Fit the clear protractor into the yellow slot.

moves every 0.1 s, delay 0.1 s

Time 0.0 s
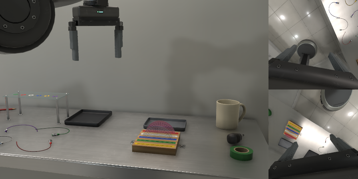C512 R476518450500600500415500448110e514432401 L356512423500600500585500552110e341430356

hold
R501501500500498499500
R503502501500496498500
R507505504501492496500
R511509506501487494500
R513512507501484493500
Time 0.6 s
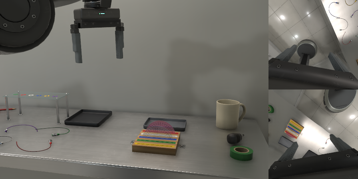C512 R479520451505600501421505438110e512431403 L356512423500600500585500552110e342431356

R514512508501483493500
R515511508501482492500
R515511508502482492500
R514512508502483492500
R514512508502483492500
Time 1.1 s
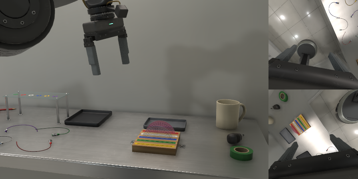C512 R487527455518598507446516417110e509432406 L356512423500600500585500552110e342431356

R514511508501483492500
R514511508501482492500
R514511509502483492500
R514511508502483492500
R513511508501483493500
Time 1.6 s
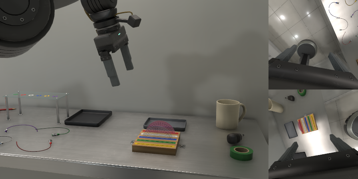C512 R494533460528595516477523405110e508434409 L356512423500600500585500552110e342431356

R513511509501482493500
R513511509502483492500
R513511509502483492500
R513511508501483492500
R513512508501483492500
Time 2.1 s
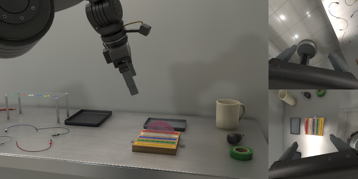C512 R501539465534590528512526404110e510438411 L356512423500600500585500552110e342431356

R512512508502483492500
R512512509502483493500
R511512509502483493500
R511512508502482492500
R511513507501482492500
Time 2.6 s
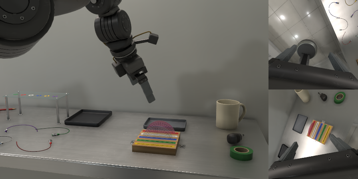C512 R507546469535584542545524414110e516444412 L356512423500600500585500552110e342431356

R510513507501483492500e513513498
R510513508502483492500e513514497
R509513508502483492500e516515495
R509514507501483493500e519516492
R508514507501483493500
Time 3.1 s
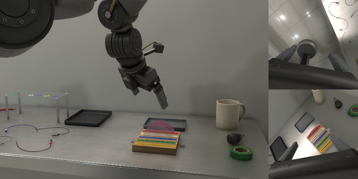C512 R513553473531578554572517433110e524452410 L356512423500600500585500552110e342431356

R508515506502482492500
R507515506502482492500
R507515506501483493500
R506516506501482492500
R505517505502482492500
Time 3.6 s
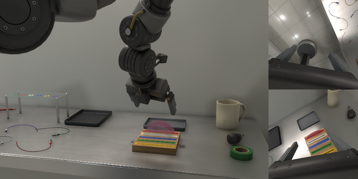C512 R516561477523573564591507459110e532460405 L356512423500600500585500552110e342431356

R505516504502483493500
R504513503501487495500
R503509502
R501506501
R500504500
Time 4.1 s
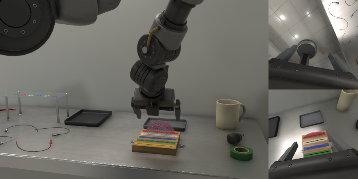C512 R518567478516571569597500476110e534464404 L356512423500600500585500552110e342431356

R500502500
R500501499
hold
hold
hold
R500502500
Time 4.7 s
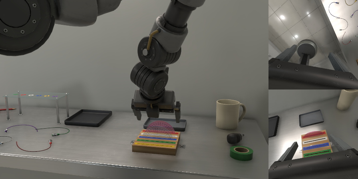C512 R518568478516571569597500476110e534465405 L356512423500600500585500552110e342431356

R500506500
R500513500
R500519500
R499522499
R499521499
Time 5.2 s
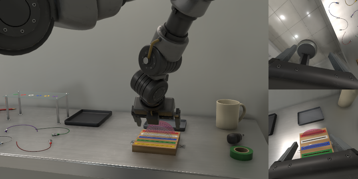C512 R518576478516571568597500476110e536472406 L356512423500600500585500552110e342431356

R499515500
R500509500
R500505500
hold
hold
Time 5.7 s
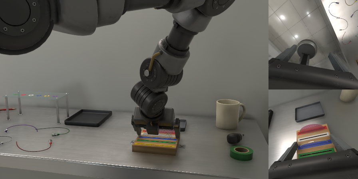C512 R518581478516571569597500476110e537478406 L356512423500600500585500552110e342431356

R499500500500500499497
hold
R499500499500500500497
R500499499500500500497
R500499500500500500497
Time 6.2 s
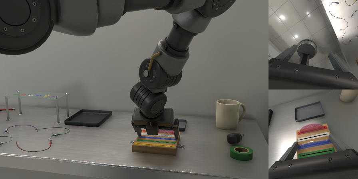C512 R518581478517571569597500476104e537478406 L356512423500600500585500552110e342431356

R500500500500500500497
R500500500500500500497
R500500500500500500497
R500499500500500500497
R500499500500500500497
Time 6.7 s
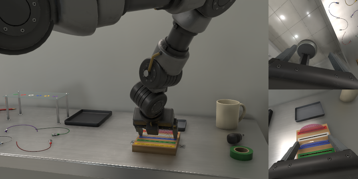C512 R518581478517571568597500476097e537478406 L356512423500600500585500552110e342431356

R500500500500500500497
R500500500500500500497
hold
R500500499500500500497
R500500499500500500497
R500500500500500500497
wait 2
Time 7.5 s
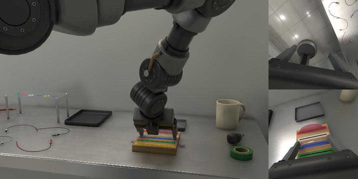C512 R518581478517571569597500476094e537478406 L356512423500600500585500552110e342431356

R499500500500500500497
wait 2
R500497500
R500493499
R500487499
R500482498
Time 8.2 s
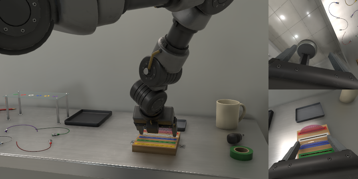C512 R518578478517571569597500476094e536475406 L356512423500600500585500552110e342431356

R498482492
R496485484
R494491478
R494497476
R494503478
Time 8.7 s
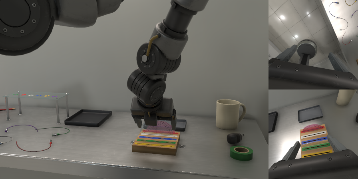C512 R516572470517571568597500476094e535466404 L356512423500600500585500552110e342431356

R496507482
R497508489
R499507495
R500505499
R500504500
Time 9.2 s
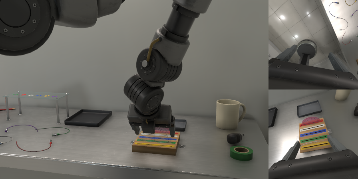C512 R515575465517571569597500476094e536468404 L356512423500600500585500552110e342431356

hold
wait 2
R499500499
R499502499
R499503499
R500503499
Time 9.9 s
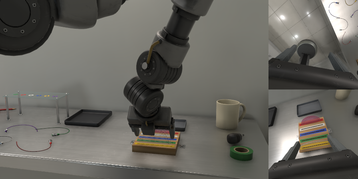C512 R515576465517571569597500476094e536470404 L356512423500600500585500552110e342431356

R500503499
R500502500
R500503500500500500497
R500504500
R500504500
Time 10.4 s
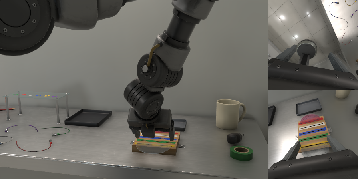C512 R515578464517571568597500476091e536471405 L356512423500600500585500552110e342431356

R500501500501500500497
hold
R499499500500500500497
hold
R500500500500500500497
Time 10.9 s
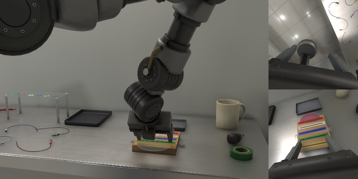C512 R515579465517571569597500476082e536472405 L356512423500600500585500552110e342431356

hold
R500500500500500500497
hold
R500499500500500500497
hold
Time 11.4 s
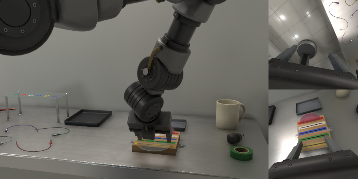C512 R515579465517571569597500476073e536472405 L356512423500600500585500552110e342431356

R500500500500500500497
hold
R499500500500500500497
hold
R500500499500500500497
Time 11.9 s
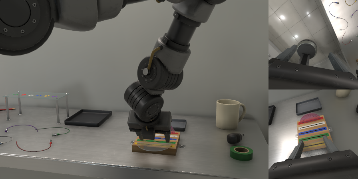C512 R515579465517571569597500476067e536472405 L356512423500600500585500552110e342431356

hold
R500499500500500500497
hold
R500500500500500500497
hold
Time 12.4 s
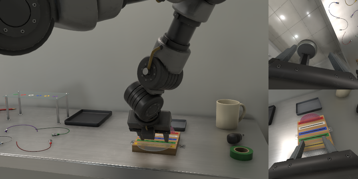C512 R515579465517571569597500476058e536472405 L356512423500600500585500552110e342431356

R500500500500500500497
hold
R499499500500500500497
hold
R500500499500500500497
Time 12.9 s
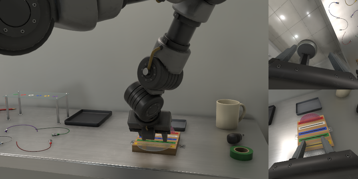C512 R515579465517571569597500476052e536472405 L356512423500600500585500552110e342431356

hold
R500500500500500500497
hold
R500499500500500500497
hold
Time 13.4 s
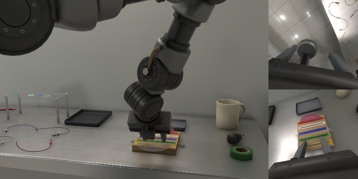C512 R515579465517571569597500476043e536472405 L356512423500600500585500552110e342431356

R500500499500500500497
hold
R500500500500500500497
hold
R499499500500500500497
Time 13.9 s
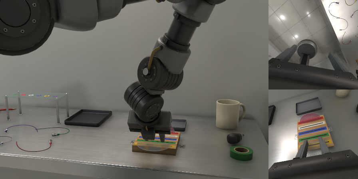C512 R515579465517571569597500476037e536472405 L356512423500600500585500552110e342431356

hold
R500499500500500500497
hold
R500500500500500500497
hold
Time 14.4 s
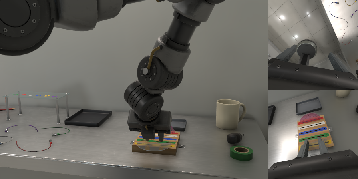C512 R515579465517571569597500476028e536472405 L356512423500600500585500552110e342431356

R500500500500500500497
hold
R500500499500500500497
hold
R500500500500500500497
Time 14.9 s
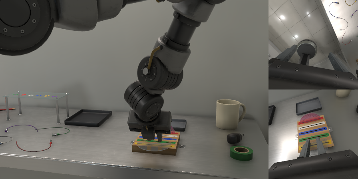C512 R515579465517571569597500476022e536472405 L356512423500600500585500552110e342431356

hold
R499499500500500500497
hold
R500499500500500500497
R500500500
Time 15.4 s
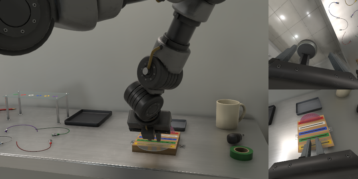C512 R515579465517571568597500476013e536472405 L356512423500600500585500552110e342431356

R500500499500500500497
hold
R500500500500500500497
hold
R500499500501500500515
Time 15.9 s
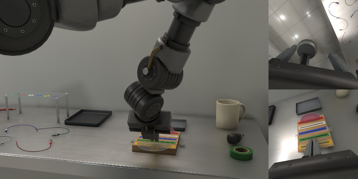C512 R515579465517571568597500476002e536472405 L356512423500600500585500552110e342431356

R500498499501502502500
R499498497502504505519
R498496496504506509500
R498494494505509513505
R499493494506511515500
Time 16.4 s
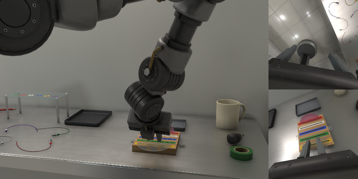C512 R514578463515569570595510470026e537471404 L356512423500600500585500552110e342431356

R498494493506511516505
R498494493506510516500
R498494493506510515504
R499495493507511515500
R499495493507511516505
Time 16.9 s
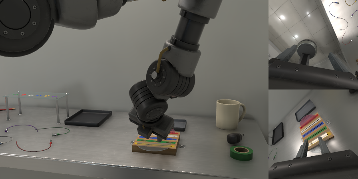C512 R513574460510565575580539455035e538471402 L356512423500600500585500552110e342431356

R498496493506510516500
R498497492506510515504
R499498492506511515500
R499499492506511515505
R499500492506511515500
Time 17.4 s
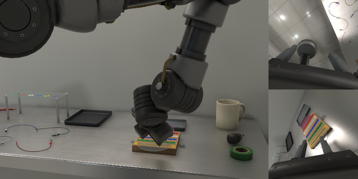C512 R513573456507559580556564447049e540477401 L356512423500600500585500552110e342431356

R499501493507510515504
R499503493507510515500
R499505494506511515505
R500506496506511515500
R500506497506510514500
